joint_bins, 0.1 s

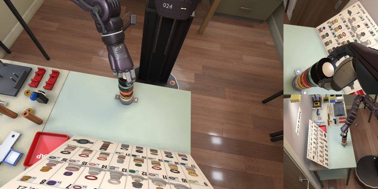R joints 115 62 -118 132 69 -48 44, 426 -135 186, 1 0 -100, 82 57 1, 46, tips 13 10 104, 21 69 105, 5 69 105, -8 36 47, -18 35 43. Torso joints 665. Base. Camera 712 -69 621, -46 0 -89, -16 98 8

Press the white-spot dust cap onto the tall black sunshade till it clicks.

127 129 128 128 126 129 128 101 128 128 128 128 128 128 128 128 128 128 128 128 128 128 128 128 128 128 128
